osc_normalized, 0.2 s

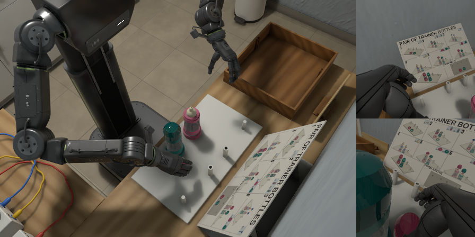R 526 -133 79, -11 42 -90, 97 25 0, 72, tips 12 -3 104, 18 82 106, 3 81 105, -11 83 103, -23 82 88. L 484 151 220, 16 -46 -87, -99 -7 -14, 74, tips 13 4 104, 18 -82 105, 3 -82 105, -11 -82 102, -24 -83 89. Base. Camera 863 -430 1074, -38 36 -85, 76 65 -6

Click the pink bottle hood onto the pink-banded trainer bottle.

[0.001, 0.000, -0.077, 0.000, 0.000, 0.000, -0.79, 0.000, 0.000, 0.000, 0.000, 0.000, 0.000, 0.000, 0.000, 0.000, 0.000, 0.000, 0.000, 0.000, 0.000, 0.000, 0.000, 0.000, 0.000, 0.000, 0.000, 0.000, -0.84, 0.000, 0.000, 0.000, 0.000, 0.000, 0.000, 0.000, 0.000, 0.000, 0.000, 0.000, 0.000, 0.000, 0.000, 0.000, 0.000, 0.000, 0.000]
